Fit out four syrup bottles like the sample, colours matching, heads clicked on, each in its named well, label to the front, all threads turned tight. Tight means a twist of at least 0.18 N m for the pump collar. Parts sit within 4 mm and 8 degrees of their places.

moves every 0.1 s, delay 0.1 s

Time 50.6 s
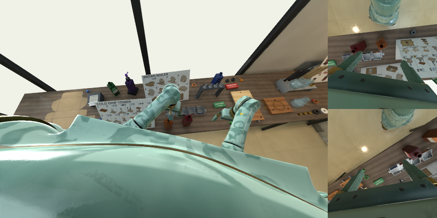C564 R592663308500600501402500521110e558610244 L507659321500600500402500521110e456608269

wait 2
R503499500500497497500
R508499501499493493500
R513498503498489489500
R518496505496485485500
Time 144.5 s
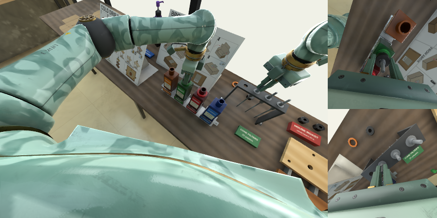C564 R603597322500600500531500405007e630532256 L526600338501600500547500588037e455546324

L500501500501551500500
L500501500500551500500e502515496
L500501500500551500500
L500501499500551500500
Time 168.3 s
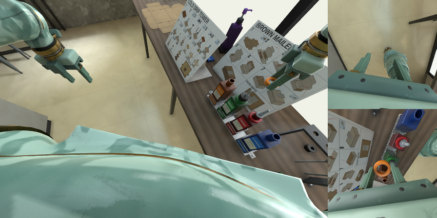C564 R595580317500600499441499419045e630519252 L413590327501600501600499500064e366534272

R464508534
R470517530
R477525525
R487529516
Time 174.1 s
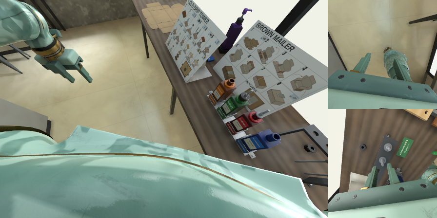C564 R649588252499600500442499419028e627545185 L413591328501600501600499500064e366534272

R499518499
R500520500
R500514500
R500508500
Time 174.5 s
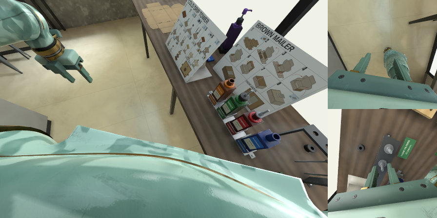C564 R649596252499600500442499419028e626549184 L413591328501600501600499500064e366534272

hold
hold
hold
R500500499500500500479
hold
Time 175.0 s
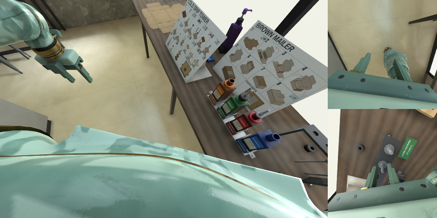C564 R649597252499600500442499419028e626549184 L413591328501600501600499500064e366534272

hold
hold
hold
R500499500500500500497
R500499500500500500506
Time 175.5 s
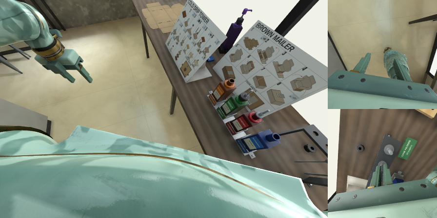C564 R649597252499600500442499419007e626549184 L413591328501600501600499500064e366534272

hold
hold
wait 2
R500480500
R500460500e504489503
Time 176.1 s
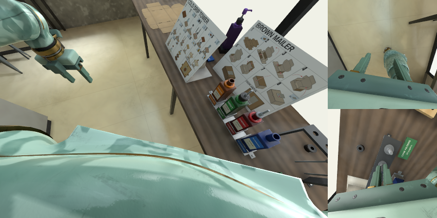C564 R649596252499600500441499419007e626549184 L413591328501600501600499500064e366534272

R499451500e506485506
R500448500
R501447500
R500447500e505467506 Le500501500
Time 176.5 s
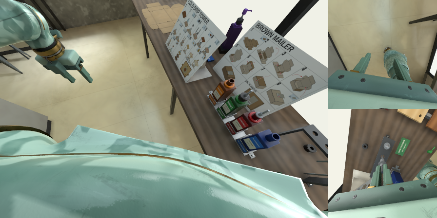C564 R650574252500600500442500419007e628542186 L413591328501600501600499500064e366534272

R499448501e504463508
R498451505e504467511
R497462512e504473513
R495473518e504476516
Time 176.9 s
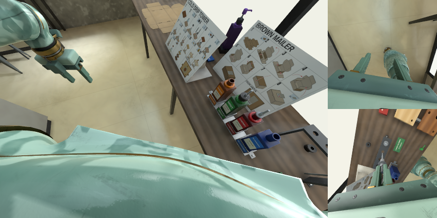C564 R649552253500600500442500419007e630528189 L413591328501600501600499500064e366534272

R493481524e504479518
R490487528e505484522
R489491530e506489525
R489493531e505490525
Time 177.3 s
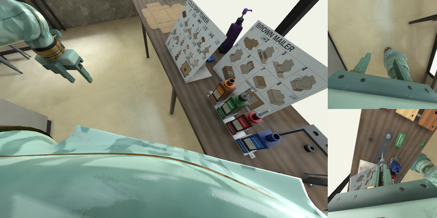C564 R646545264500600499442499419007e632518198 L413591328501600501600499500064e366534272

R487496531e502485522
R485499531e498478520
R483498534e495472522
R478498541
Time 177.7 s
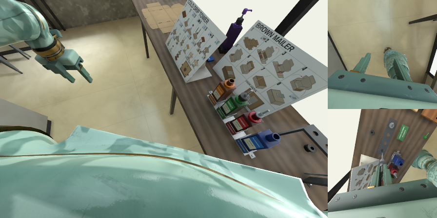C564 R639543278500600498442498419007e633511209 L413591328501600501600499500064e366534272

R474499545
R471501545
R468501544
R465500541
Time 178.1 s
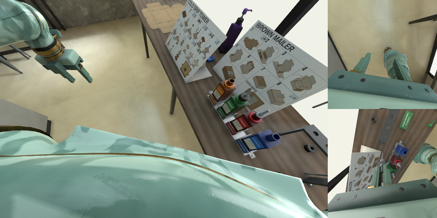C564 R628544297500600498442498419007e628497224 L413591328501600501600499500064e366534272

R464500539
R462501537
R460502535e486496535
R458502533e491506535
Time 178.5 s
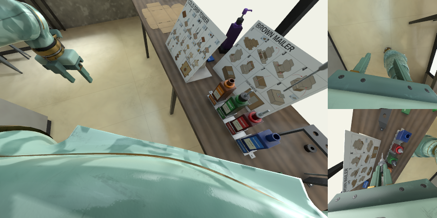C564 R609545316500600499442499419007e619489245 L413591328501600501600499500064e366534272

R458503531e491509535
R456504528e489510534
R456506525e488512533
R457509523e488515532
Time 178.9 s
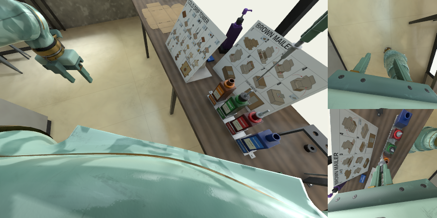C564 R591547327500600499442499419007e615492257 L413591328501600501600499500064e366534272

R463510518e487511527
R475511511e491506515
R487508505
R495504502501500500500
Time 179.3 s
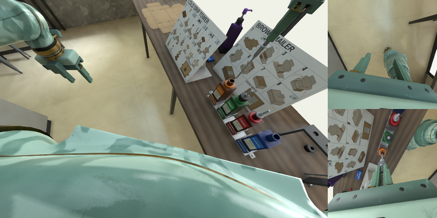C564 R578552334500600499442499419007e610496268 L413591328501600501600499500064e366534271

hold
hold
R501505499
R501512499
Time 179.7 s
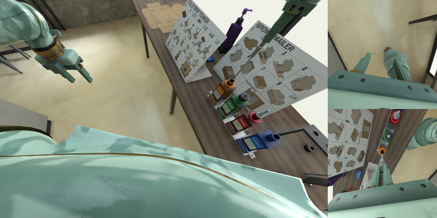C564 R577553334500600500442500419007e609497269 L413591328501600501600499500064e366534272

R501521499
R501529499
R500537500
R500543500e507522506
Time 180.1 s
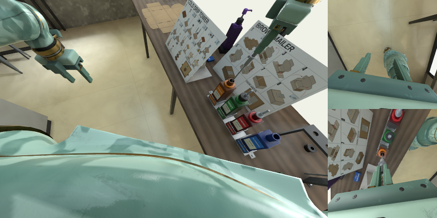C564 R577566334500600499442500419007e611502271 L413591328501600501600499500064e366534272

R500543499e507525507
R500539499
R500529499
R500520500
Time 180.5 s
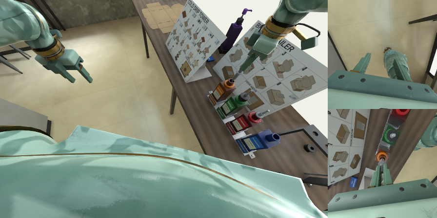C564 R577583334500600499442499419007e613512274 L413591328501600501600499500064e366534272

R500510500
hold
hold
hold
R500510499
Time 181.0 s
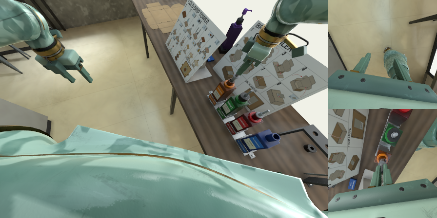C564 R577586334500600500442500419007e614513274 L413591328501600501600499500064e366534272

R500519499
R500518500
R500512500
R499506499
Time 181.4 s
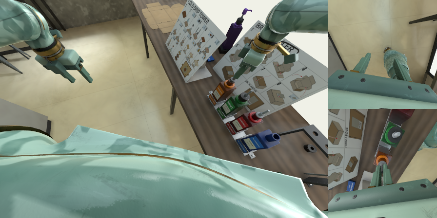C564 R577592334500600499442500419007e614516275 L413591328501600501600499500064e366534272

R499501499500500500515
R500500500
hold
hold
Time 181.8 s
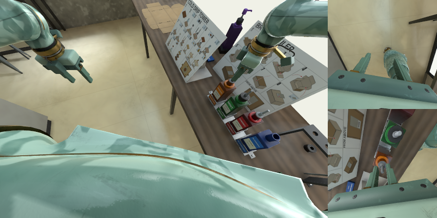C564 R577594334500600499442499419022e613516276 L413591328501600501600499500064e366534272

R500496499
R502481499501502501500e503494495
R505464499502503502500e507488488
R515457496502504503500
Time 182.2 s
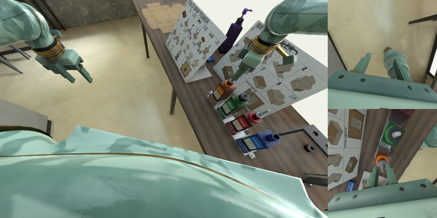C564 R578590334499600500441500419022e614515274 L413591328501600501600499500064e366534272

R526459492503506504500
R537468489503506504500
R545479486503506503500
R549489483503506503500
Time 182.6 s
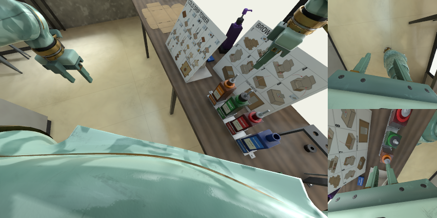C564 R588573331494600505435500424022e621509263 L413591328501600501600499500064e366534272

R549496481503506503500
R548500479503506503500
R548502477503506503500
R547503475503506503500
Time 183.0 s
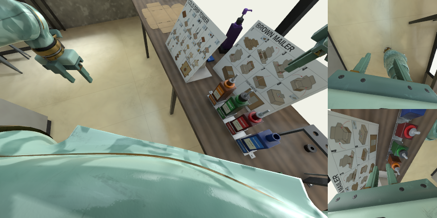C564 R610570323489599511428500431022e630513246 L413591328501600501600499500064e366534272

R545504473503506503534
R544505472503506503500
R543507471503506502500
R542510469504506502500
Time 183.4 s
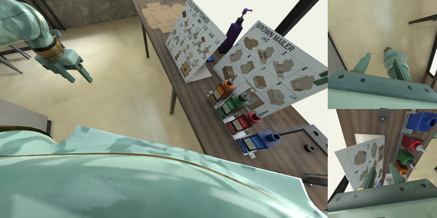C564 R630572312485597517422499438055e636520230 L413591328501600501600499500064e366534272

R541511467504506502500
R539513466504507502500
R536516465504506502500
R533520465503506502500
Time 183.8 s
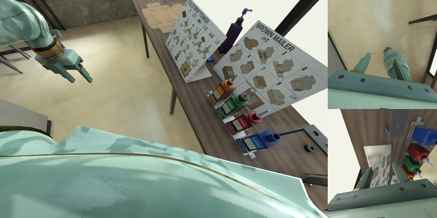C564 R649577298484595525416500445056e637531215 L413591328501600501600499500064e366534272

R532523465503506502500
R529526466504506502500e494518476
R527530466504506502500
R524534468504506502500
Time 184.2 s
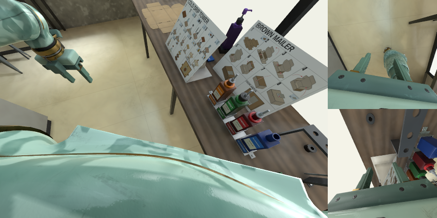C564 R663587283482593532412500453056e635541203 L413591328501600501600499500064e366534272

R521538471504506502500
R518542475504506501500
R515545479504507501500
R511548483504506501500
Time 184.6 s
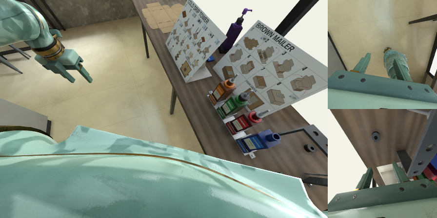C564 R674607269483590541407499462056e631549196 L413591328501600501600499500064e366534272

R507549488504505501500
R505546493
R503542496
R501525499
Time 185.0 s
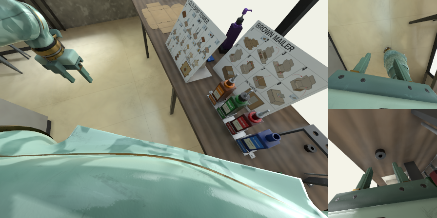C564 R677626264484588545405499468056e630555198 L413591328501600501600499500064e366534272

hold
hold
hold
R499502502492493496500
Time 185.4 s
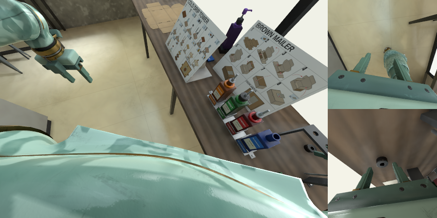C564 R677632264484588545405500468056e630558200 L413591328501600501600499500064e366534272

R497504504483485493500
R498502504480482491500
R499501503481482489500
R500501503482482487500
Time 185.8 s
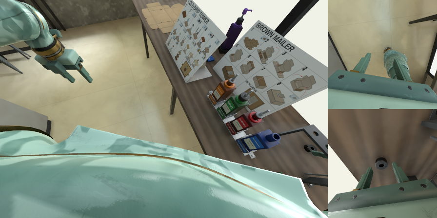C564 R676634265486596524413500451056e633554207 L413591328501600501600499500064e366534271

R501502504484483487500
R500504503490490492500
R499508501
R499513500
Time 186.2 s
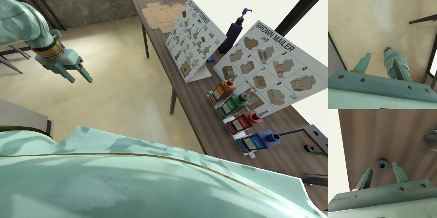C564 R676635266500600500426501433056e634556212 L413591328501600501600499500064e366534271

R500516500
R500514500
R500509500
hold
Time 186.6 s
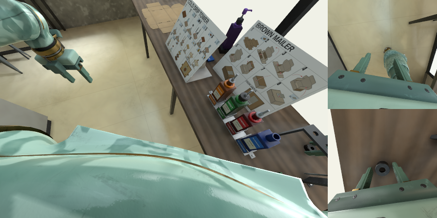C564 R676641267500600500426500433056e632561214 L413591328501600501600499500064e366534272

R500502499500500500477
hold
hold
hold
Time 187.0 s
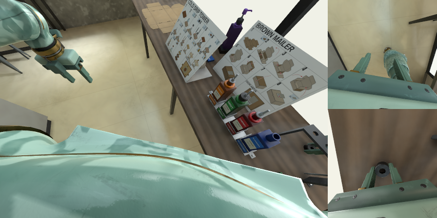C564 R676642267500600500426500432037e632562215 L413591328501600501600499500064e367534272

hold
R501502500500500500496
hold
hold
hold
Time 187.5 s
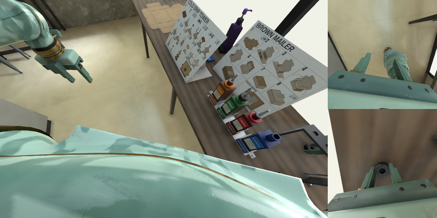C564 R676642267500600500426500432037e632562215 L413591328501600501600499500064e367534272

R500483500500489500500
R499464500500476500500
R497453500500468500500
R496450501500465500500
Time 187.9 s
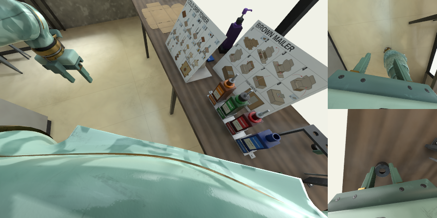C564 R676632266501600500444500417037e634555212 L413591328501600501600499500064e366534272

R493450504500463501500e507428503
R488452505500462501500e503425511
R485453505500462501500e496439505
R481455505500463501500e493456498
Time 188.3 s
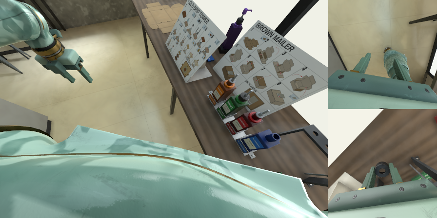C564 R672611268501600500497500400037e637528213 L413591328501600501600499500064e366534271

R474459507500462501500e493468495
R469466510499462501500e493476494
R462476514499463501500
R458484515500465501500
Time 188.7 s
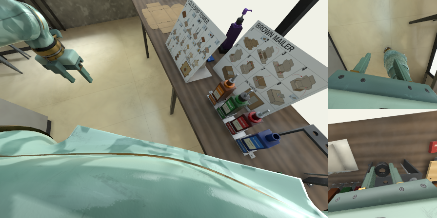C564 R658594273500600499558499418037e633511211 L413591328501600501600499500064e366534272

R461491514500474501500
R468497511500486501500
R481500506500494501500
hold
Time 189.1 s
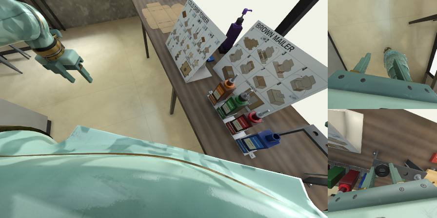C564 R645592277500600499577500436037e633511211 L413591328501600501600499500064e366534272

hold
hold
B501501499
B503504494
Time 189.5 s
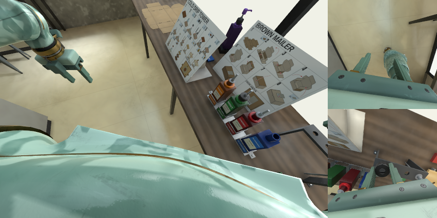C564 R645592277499600500577500436037e633511211 L413591328501600501600499500064e366534272

B506509487
B510513480
B514518474
B517522468
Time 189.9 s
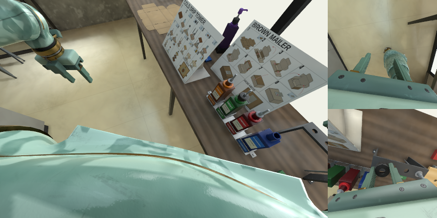C564 R645592277499600500577500436037e634511212 L413591328501600501600499500064e367534270

B519525461
B522529456
B525532452
B528534447
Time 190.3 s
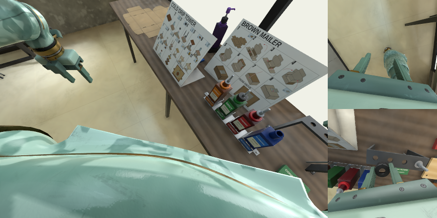C564 R645592277499600500577500436037e633511211 L413591328501600501600499500064e366534272

B530537443
B531539440
B533541437
B534542436
